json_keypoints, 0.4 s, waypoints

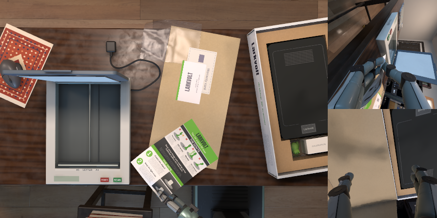R 656 -238 214, 0 0 -100, 0 100 0, 126, tips 0 -75 146, 12 74 147, -12 74 147. L 254 413 79, 56 75 -36, 22 29 93, 0, tips 0 6 146, 12 -5 148, -12 -6 148. Camera 554 420 1232, 0 -1 -100, 1 -100 1
{"right": {"points": [656.5, -237.5, 334.5, 656.3, -310.8, 214.6, 656.3, -164.7, 214.4], "thumb": [0.0, -74.9, 145.6], "index": [11.5, 73.6, 146.7], "middle": [-11.5, 73.6, 146.7]}, "left": {"points": [187.2, 322.8, 122.0, 256.1, 415.5, 87.9, 251.7, 409.7, 69.2], "thumb": [0.0, 5.7, 146.4], "index": [11.5, -4.9, 147.5], "middle": [-11.5, -5.8, 148.0]}}

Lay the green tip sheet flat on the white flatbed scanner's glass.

{"right": {"points": [656.9, -237.8, 334.2, 656.8, -311.0, 214.3, 656.8, -164.9, 214.1]}, "left": {"points": [299.2, 332.6, 233.8, 341.8, 444.9, 225.3, 340.7, 442.1, 205.5], "thumb": [0.0, -1.9, 142.9], "index": [11.5, 0.8, 145.0], "middle": [-11.5, 0.9, 145.3]}}
